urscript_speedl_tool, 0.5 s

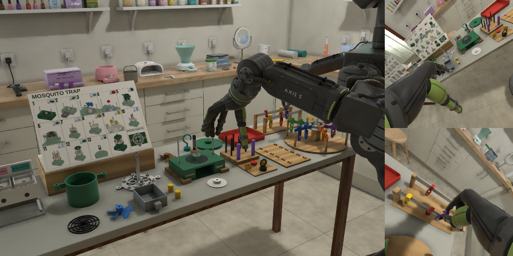R 490 522 1817, 1 100 0, -50 0 87, 0, tips 15 36 124, 16 59 126, 7 44 64, -10 41 57, -22 41 51. L 90 335 870, 0 100 0, 56 0 -83, 96, tips 15 12 123, 21 -106 124, 4 -106 125, -13 -107 122, -28 -104 102. Base. Camera 646, -1 33 94, 100 2 0

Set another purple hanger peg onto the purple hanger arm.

speedl(in_tool([-0.018, -0.131, -0.131, 0.00, 0.00, -0.81]), a=5) # right
rq_move(254) # right
set_thumb([0.000, 0.000, 0.000]) # right
set_index([0.000, 0.000, 0.000]) # right
set_middle([0.000, 0.002, -0.001]) # right
set_ring([0.000, 0.002, -0.003]) # right
set_little([0.000, 0.000, 0.000]) # right
speedl(in_tool([-0.001, 0.000, 0.000, 0.00, 0.00, 0.00]), a=5) # left
rq_move(0) # left
set_thumb([0.000, 0.000, 0.000]) # left
set_index([0.000, 0.000, 0.000]) # left
set_middle([0.000, 0.000, 0.000]) # left
set_ring([0.000, 0.000, 0.000]) # left
set_little([0.000, 0.000, 0.000]) # left
set_base([0.000, 0.000, 0.000])
